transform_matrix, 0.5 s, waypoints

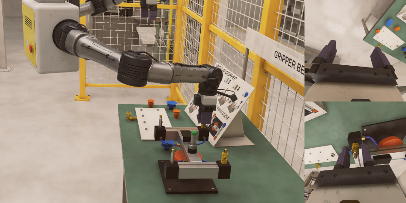R 451 -570 167, 0 0 -100, -34 -94 0, 33. L 596 245 429, 0 0 -100, 0 -100 0, 94. Camera -401 -1733 740, 44 83 -34, 89 -45 6
right matrix: 0.939 -0.343 -0.004 0.451 -0.343 -0.939 0.001 -0.570 -0.004 0.000 -1.000 0.167; gripper: 0.033
left matrix: 1.000 0.000 0.000 0.596 0.000 -1.000 0.000 0.245 0.000 0.000 -1.000 0.429; gripper: 0.094

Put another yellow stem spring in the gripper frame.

right matrix: 0.900 -0.434 0.043 0.437 -0.433 -0.901 -0.024 -0.509 0.049 0.003 -0.999 0.207; gripper: 0.038
left matrix: 1.000 0.001 0.000 0.596 0.001 -1.000 0.000 0.245 0.000 0.000 -1.000 0.429
